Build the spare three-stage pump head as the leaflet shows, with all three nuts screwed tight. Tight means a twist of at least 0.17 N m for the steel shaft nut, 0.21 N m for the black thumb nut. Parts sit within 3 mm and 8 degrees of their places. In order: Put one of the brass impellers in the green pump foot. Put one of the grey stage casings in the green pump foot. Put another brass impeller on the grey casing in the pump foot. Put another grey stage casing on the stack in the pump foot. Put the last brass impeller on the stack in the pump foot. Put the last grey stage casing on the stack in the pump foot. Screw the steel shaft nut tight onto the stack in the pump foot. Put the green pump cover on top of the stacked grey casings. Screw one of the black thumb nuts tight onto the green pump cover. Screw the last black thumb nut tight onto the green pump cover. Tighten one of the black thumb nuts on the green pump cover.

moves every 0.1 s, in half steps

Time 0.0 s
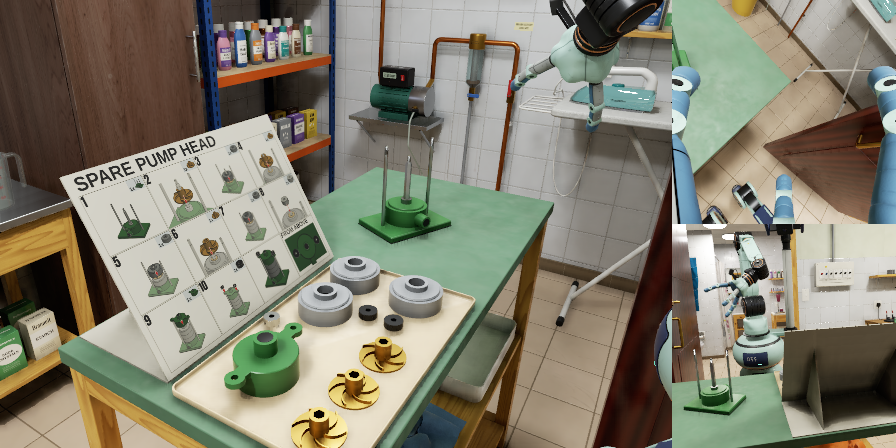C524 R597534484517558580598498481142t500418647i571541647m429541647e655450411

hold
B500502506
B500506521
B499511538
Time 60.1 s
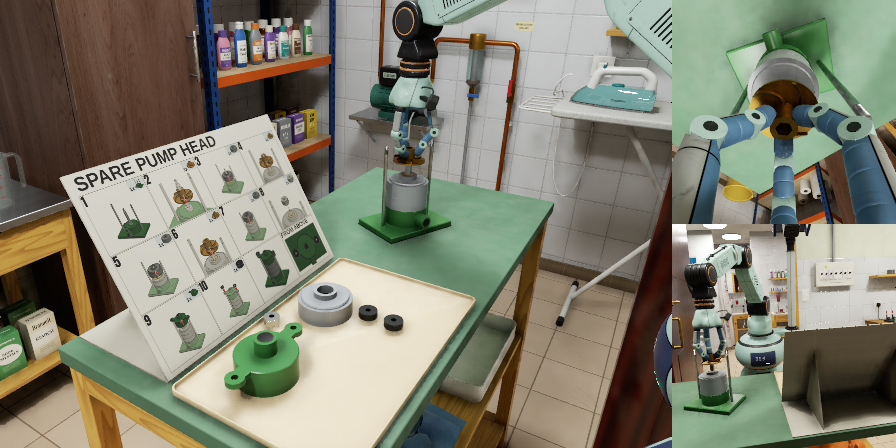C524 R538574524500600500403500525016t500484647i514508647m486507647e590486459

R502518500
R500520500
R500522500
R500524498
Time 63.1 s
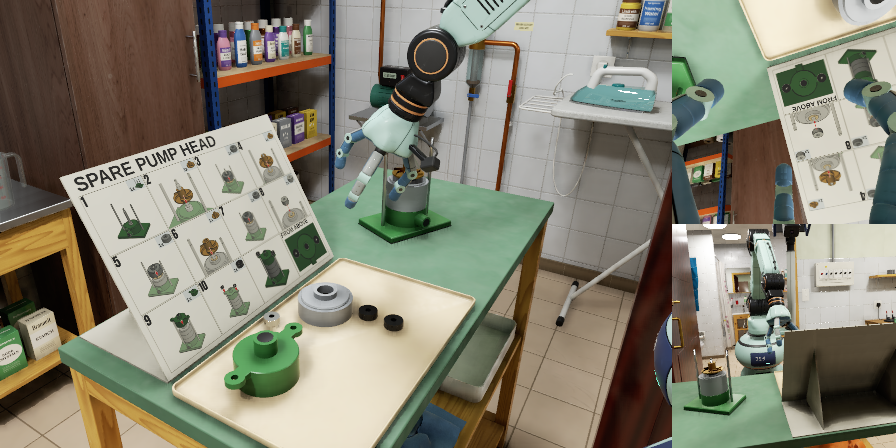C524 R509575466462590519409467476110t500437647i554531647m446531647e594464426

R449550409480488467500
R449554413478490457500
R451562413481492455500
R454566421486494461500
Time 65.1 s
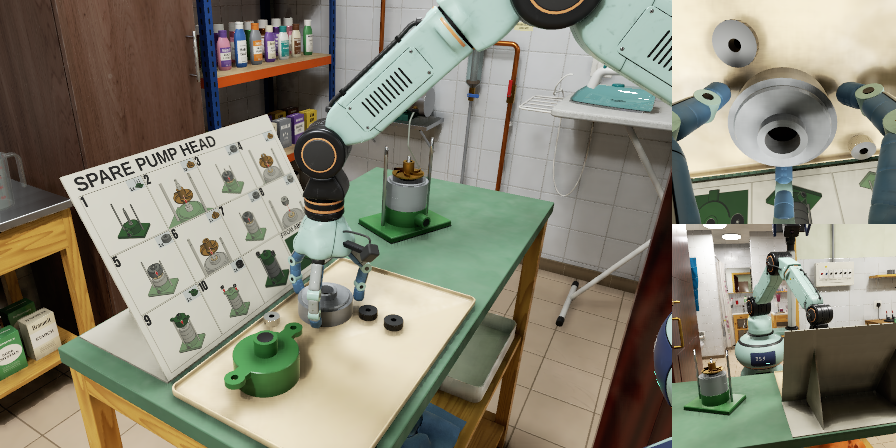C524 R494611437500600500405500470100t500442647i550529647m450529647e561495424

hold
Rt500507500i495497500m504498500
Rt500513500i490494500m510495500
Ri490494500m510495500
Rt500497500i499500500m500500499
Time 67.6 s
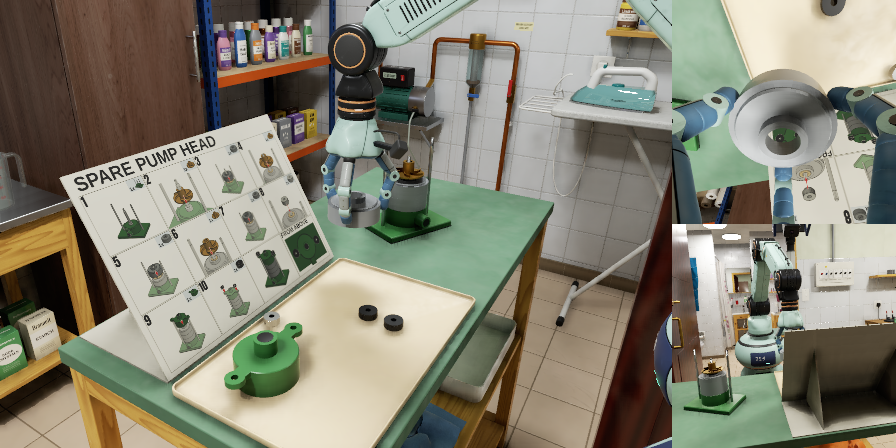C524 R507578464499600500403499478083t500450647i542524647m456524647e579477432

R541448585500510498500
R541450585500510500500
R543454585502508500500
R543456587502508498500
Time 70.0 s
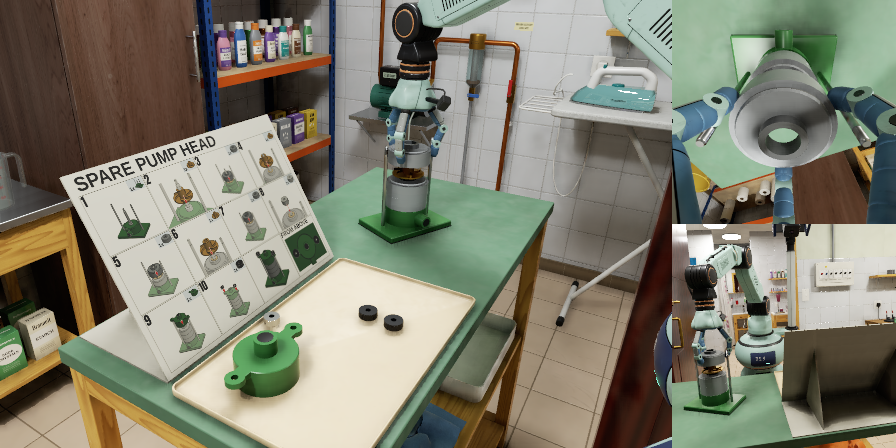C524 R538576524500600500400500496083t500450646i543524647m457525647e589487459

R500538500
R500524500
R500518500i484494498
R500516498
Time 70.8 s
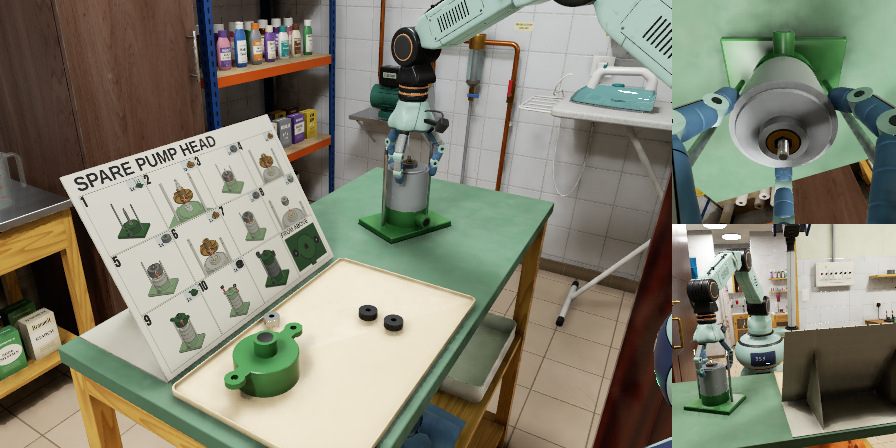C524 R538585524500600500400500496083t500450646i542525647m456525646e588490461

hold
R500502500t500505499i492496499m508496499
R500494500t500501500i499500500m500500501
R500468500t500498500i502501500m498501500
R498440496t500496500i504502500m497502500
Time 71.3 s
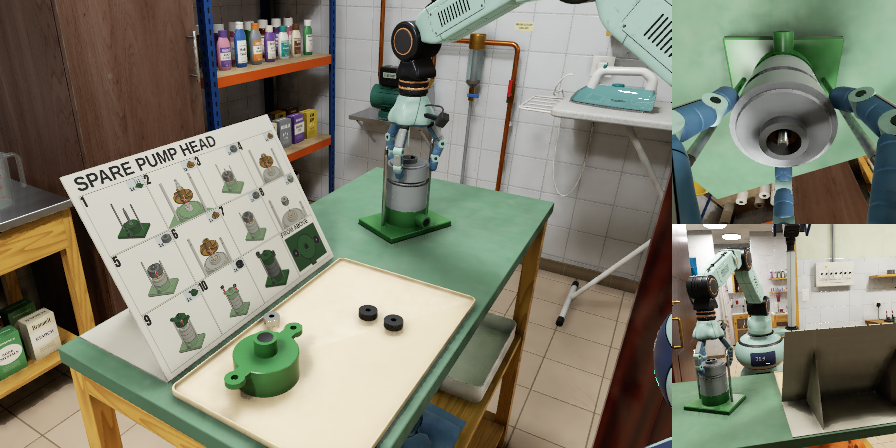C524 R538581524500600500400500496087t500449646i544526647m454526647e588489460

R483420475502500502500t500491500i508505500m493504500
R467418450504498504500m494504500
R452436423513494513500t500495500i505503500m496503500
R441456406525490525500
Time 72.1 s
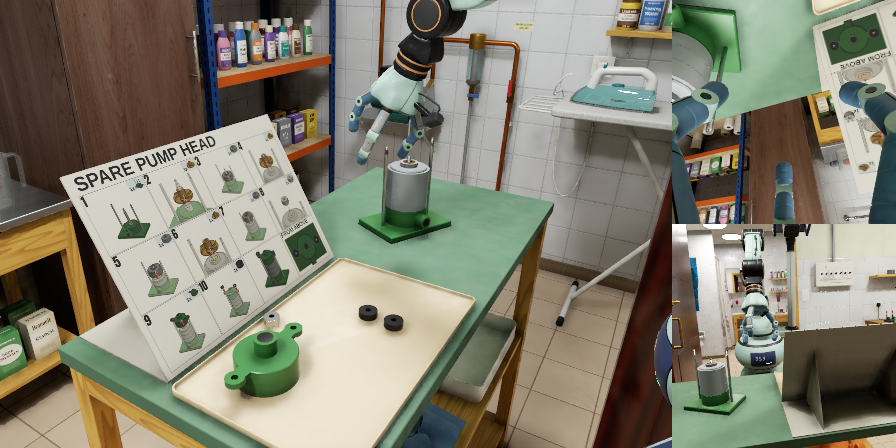C524 R515562489463589526408468478102t500441646i551530647m449530647e599463431

R432506396509482523500
R430510396501482510500
R432514400496482502500
R432518402492482496500
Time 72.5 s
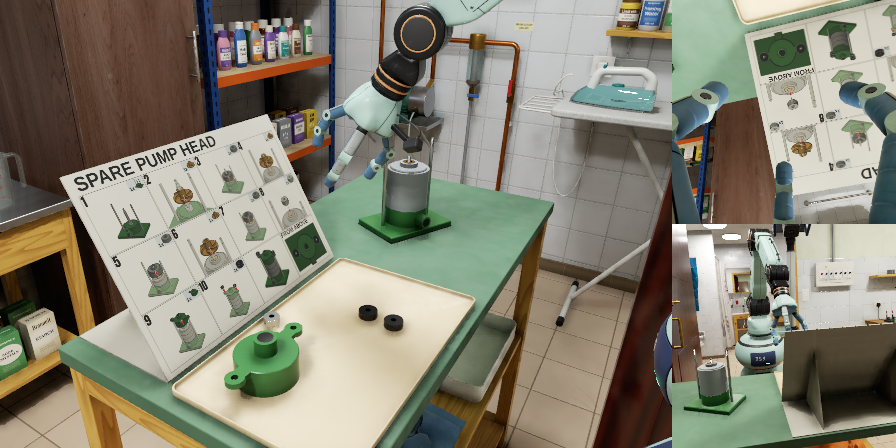C524 R499564466454586521414463465102t500441646i551530647m449530647e596463425

R430522402487482481500
R428526402484484467500
R427532404483484455500
R429540406483486449500
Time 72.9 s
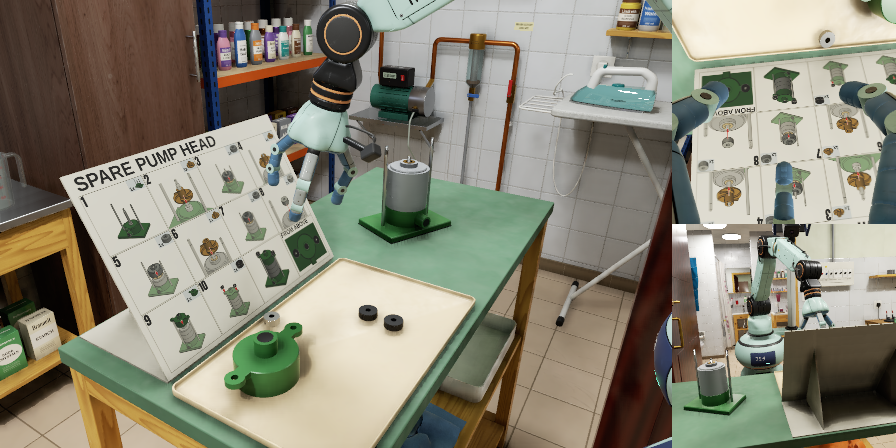C524 R484571444478597507411483458102t500441646i551530647m449530647e579474422

R433550410487488455500
R441564418490490465500
R461582444495494480500
R482596473498496492500
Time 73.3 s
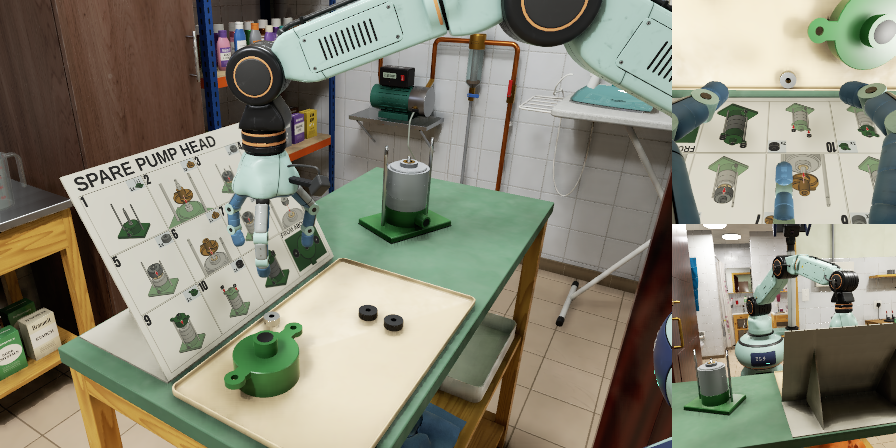C524 R474586429501600500412501453102t500441646i551530647m449530647e558499418

R495592490
R500578498
R500544502
hold
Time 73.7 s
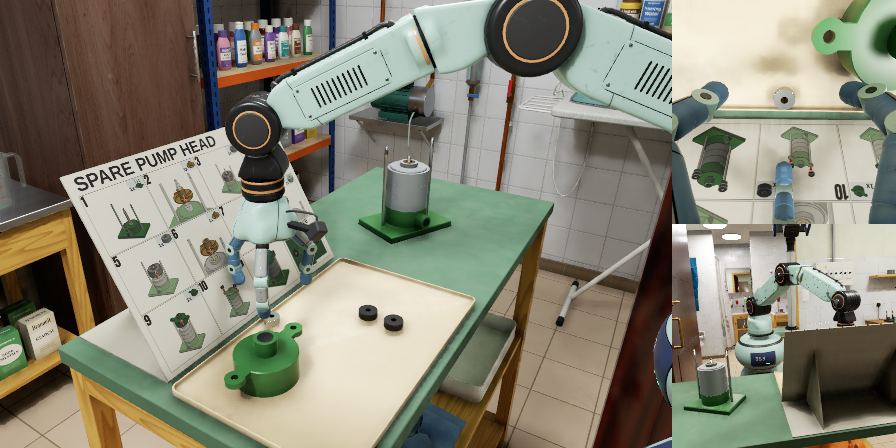C524 R474600428501600500412501453102t500441646i551530647m449530647e554507418

R500500500
hold
R500502500t500509500i495497500m505497500
R500512500t500515500i490494500m510494500
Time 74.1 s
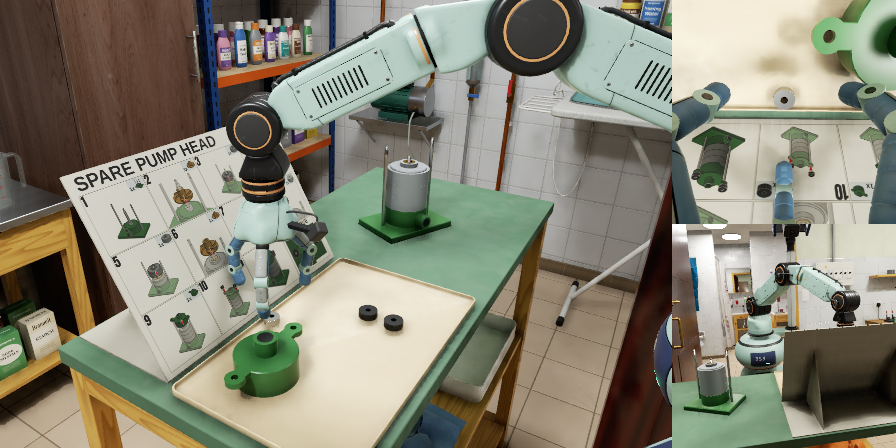C524 R474600428500600500412500453096t500445647i549529647m451528647e554507418

R500522500t500513500i490494500m510494500
R500526500t500506500i490494500m510494500
R502526500500500502500t500509500i490494500m510494500
R502526498t500511500i490494500m510494500
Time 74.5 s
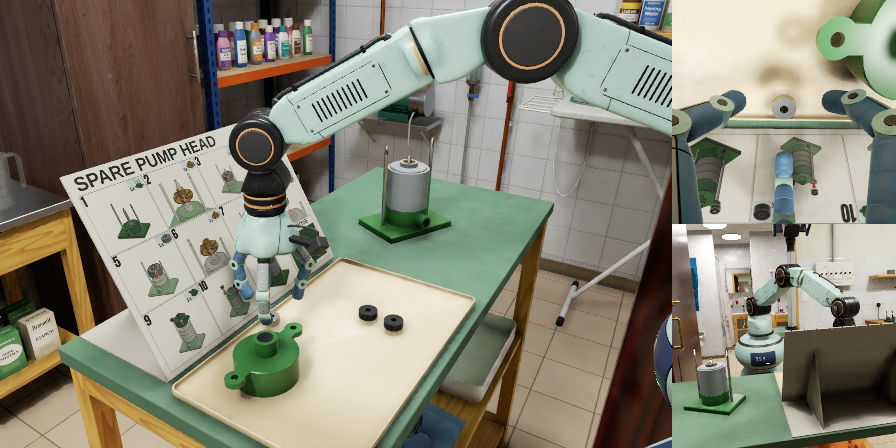C524 R474606428500600500412500453068t500458647i537521647m463521647e553509418

R500522498t500511500i490494500m511494500
R500520500t500512500i489494500m511494500
R500518500t500503499i496498499m504498499
R500516500t500513496i484491494m516491494
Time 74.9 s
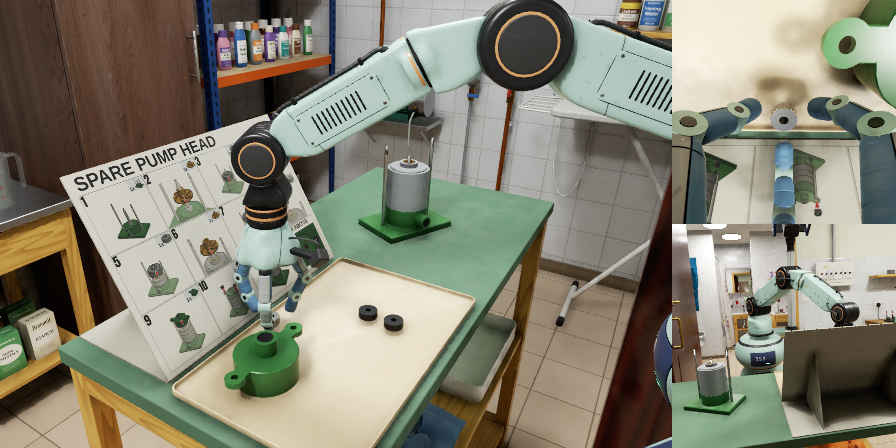C524 R474610428500600500412500453045t500469646i527516646m474515646e552511418

R500514500t500523490i472483485m528484485
R500510500t500530486i466480478m534480478
R500506500t500520491i477487486m523487486
R500506500t500487507i513509508m487508508
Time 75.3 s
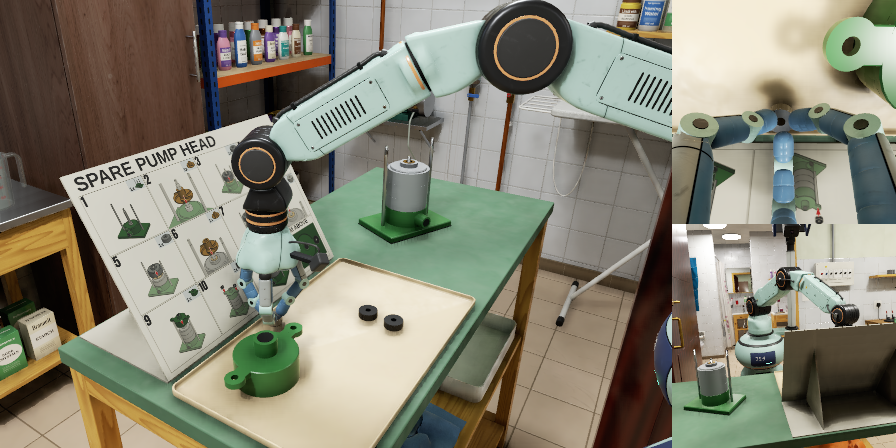C524 R474611428500600500412500453012t500485641i512506640m488506640e552512418

R500508500t500484507i515510508m484510508
Rt500482507i517511508m482511508
Rt500487505i508505503m491505503
Rt500501500i499500499m498502500
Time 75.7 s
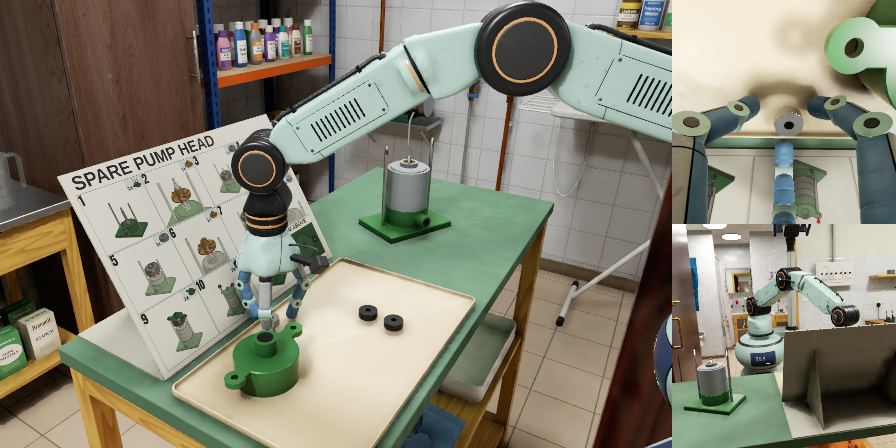C524 R474612428500600500412500453047t500467649i527516649m474515648e552513418

Rt500505498i496498498m501500499
Rm501499499
Rt500512499i491495499m509494499
Rt500513500i489493500m512493499
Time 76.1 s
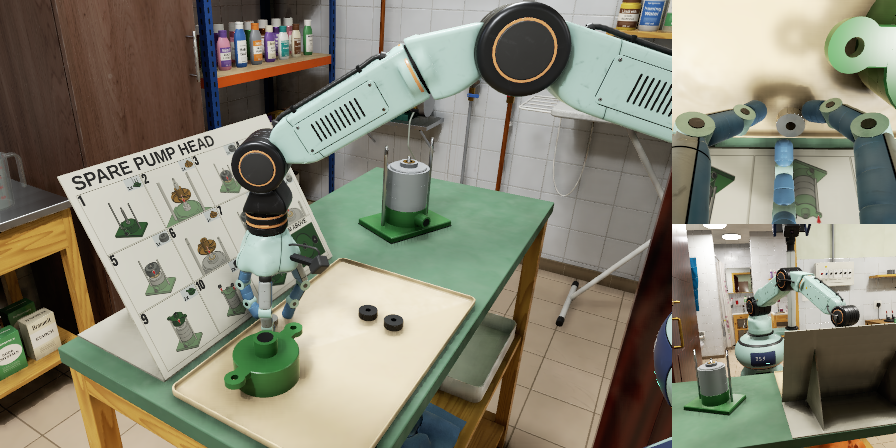C524 R474612428500600500412500453032t500477647i521512647m478513647e552513418

Rt500512500i490494500m512493499
Rt500500499i499499499m504498498
Rt500500497i497498496m507496495
Rt500502496i495497495m509495494
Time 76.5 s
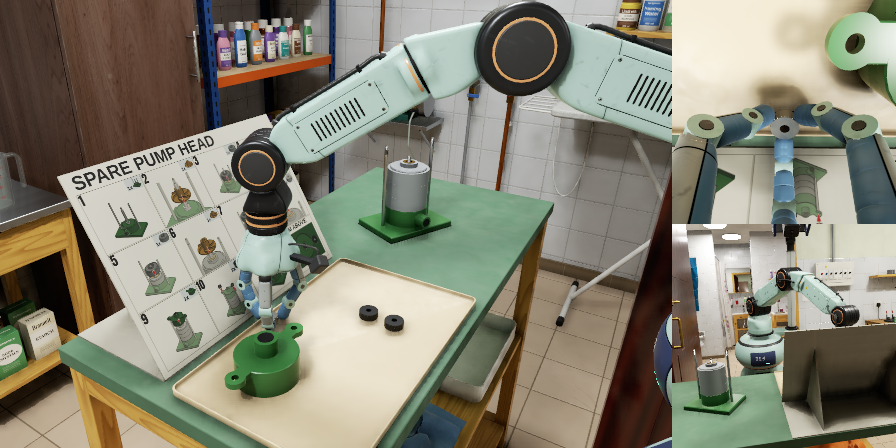C524 R474612428500600500412500453023t500482645i516509645m481511647e552513418

Rt500505498i494496497m510494496
Rt500505499
Rt500506499i494497498m510495497
Rt500506498i492497497m511494495
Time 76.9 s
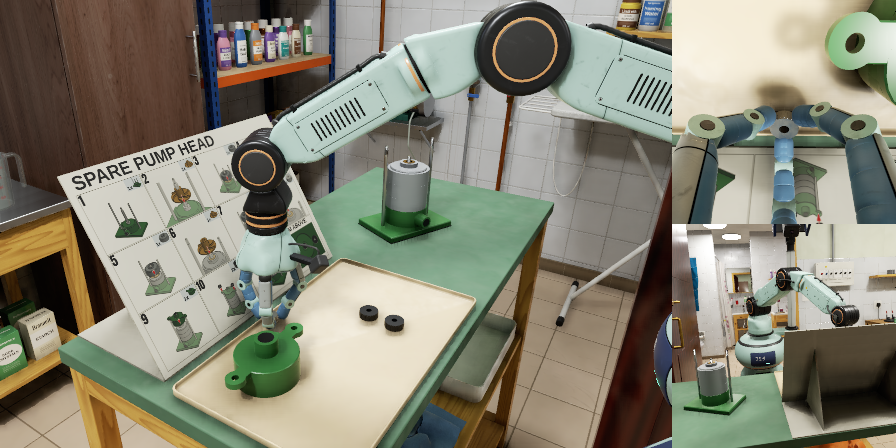C524 R474612428499600500412500453020t500483646i515508645m482511647e552513418

Rt500507497i491496496m512493494
Rm513492494
R500498500
R502490500
R502468502i492496497m512493495
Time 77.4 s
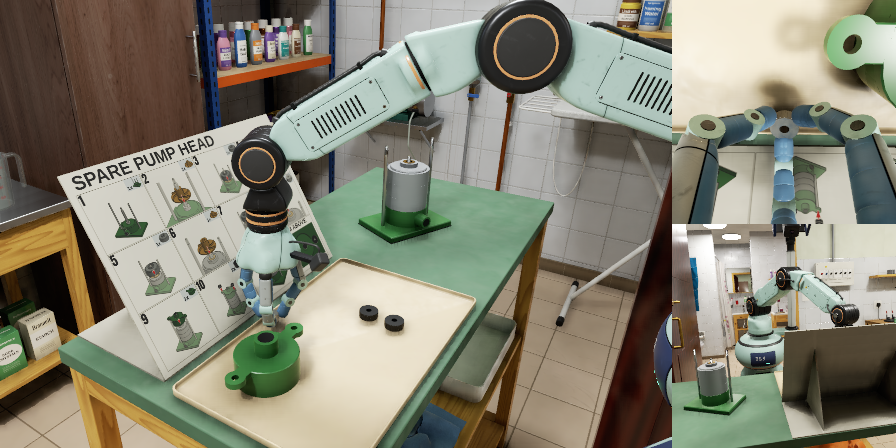C524 R474611428500600500412500452020t500484646i515508645m482510646e552512418

R505446510500498500500t500504499i494498498m509495497
R520430531500492500500
R535428550500486500500m508495496
R542430565500478500500t500506497i492497496m509494495
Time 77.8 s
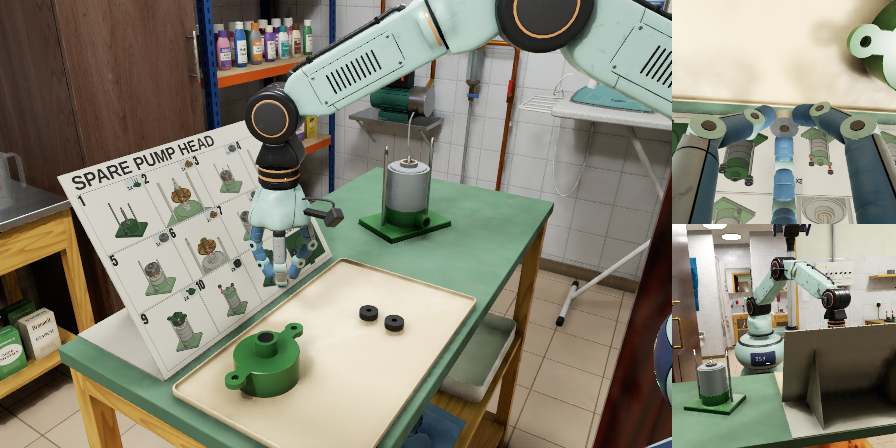C524 R479596436499600500416499446020t500483646i515508646m482510647e557501421

R546438569500472500500t500507497i491497496m510494495
R548444573500468498500t500508496i490496495m511493494
R550446575500466498500
R552450577500462498500
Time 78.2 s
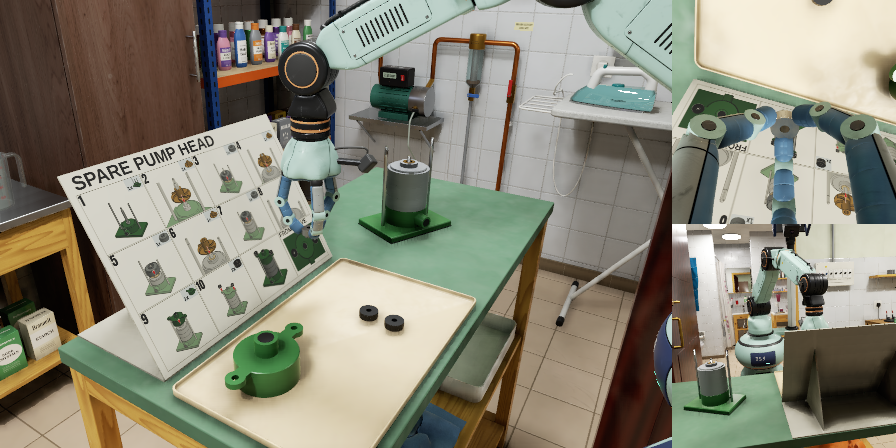C524 R489585450499600500430499429019t500484646i515508645m482510647e566489428

R552454577500460498500t500507497m512493495
R552456577500458498500
R552458579500456500500
R554462579500456500500
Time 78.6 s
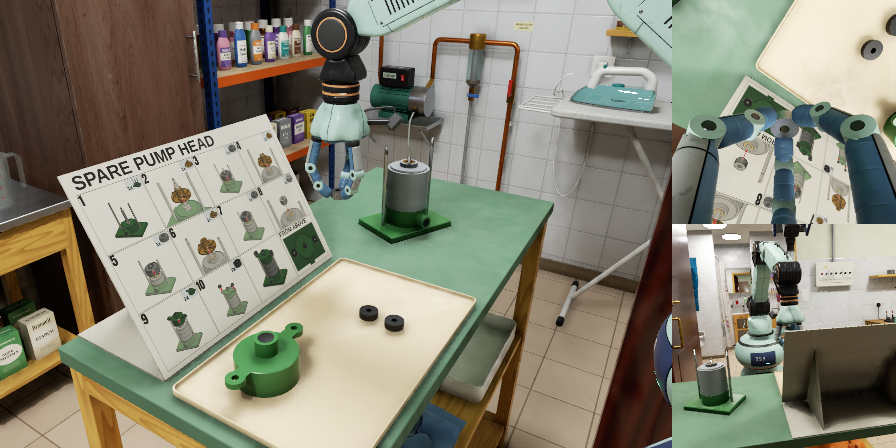C524 R502574470499600500460499408019t500484646i515508645m482510647e575482434

R553462581500456498500
R554466579500456498500
R554468579500456500500
R553470581500456500500
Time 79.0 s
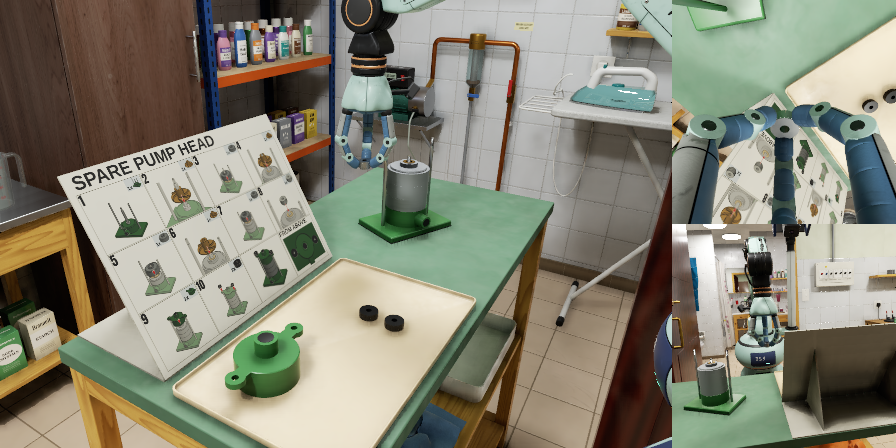C524 R514566488500600499493499400019t500484646i515508645m482510647e582479440

R557472585502456500500
R557478585502460500500
R557482583500462498500
R557490585500464498500
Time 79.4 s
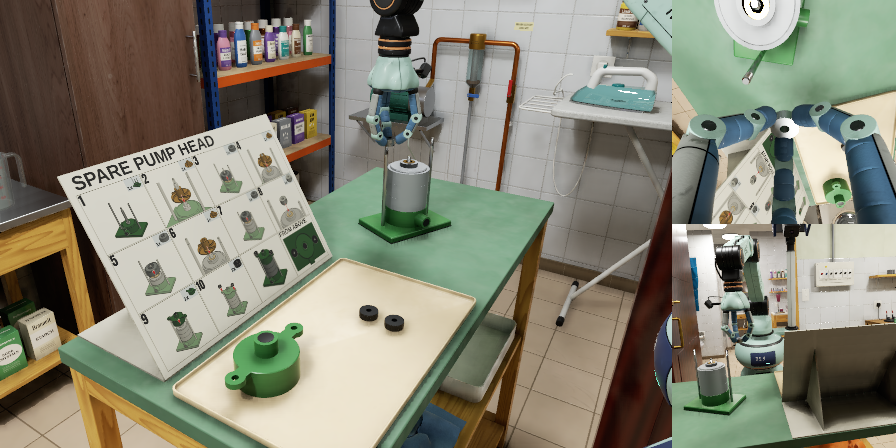C524 R525562504500600499520499402019t500484646i515508645m482510647e587479448

R557500585500468500500
R552516579502474500500
R546530567502478500500
R528542542500486500500t500506497i491498496m511494494
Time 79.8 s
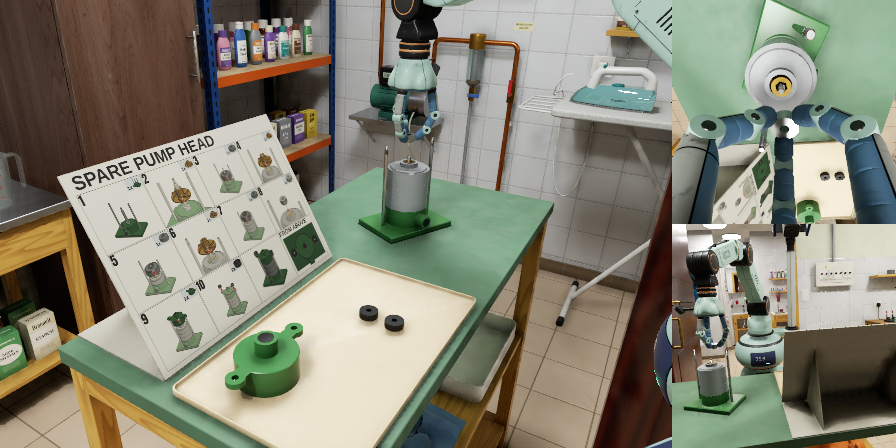C524 R537565521500600499540499408019t500484646i515508645m482510647e591483456

R513540519500494500500t500504498i493499498m509495496
R504524504
hold
R500498500502500500500
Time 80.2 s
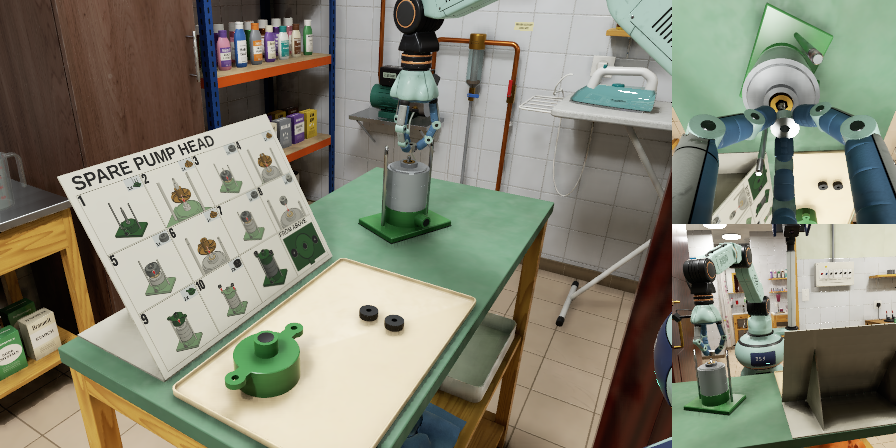C524 R539570524500600499543499409020t500484646i515509646m482510647e590485458

R500498500
hold
R500502500
R498506502
R498510502
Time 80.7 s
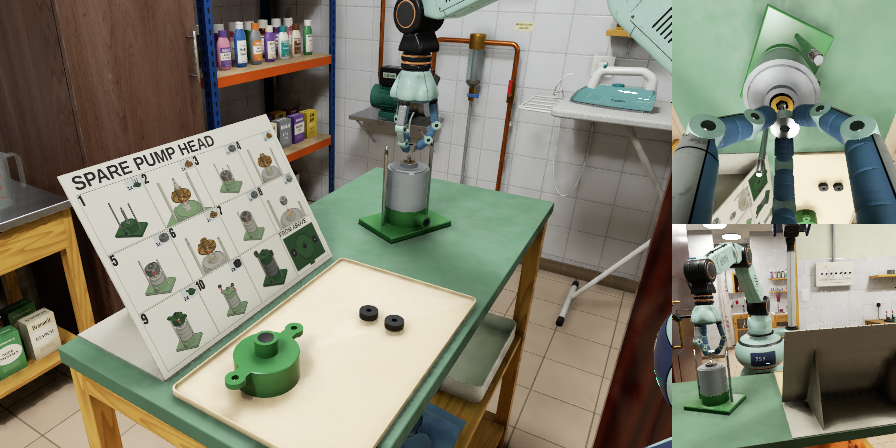C524 R538571524500600500543500409020t500484646i515509646m482510647e590485458

R498512502
R498514502
R498514502
R500514502
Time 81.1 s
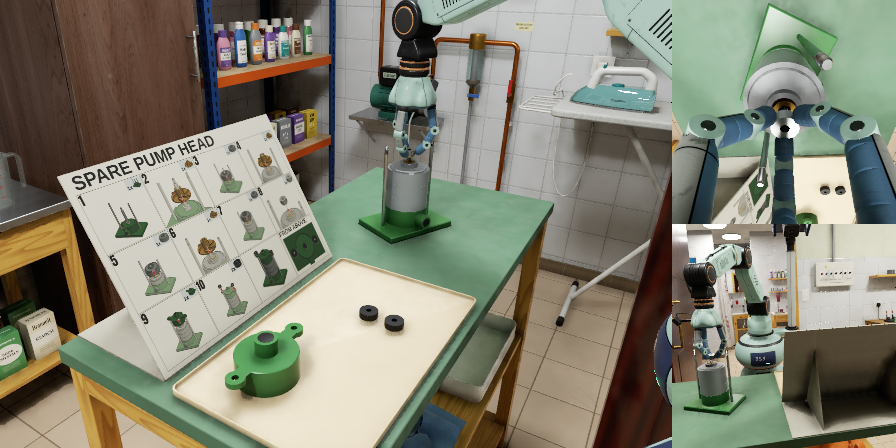C524 R538574524500600500543500409020t500484646i515509646m482510647e589486459

R500512500
R500508500i492498496m509495496
Rt501505498i490497495m509495496
Rt501506497i489496494m511495495
Rt501507497i488496495
Rt501507497
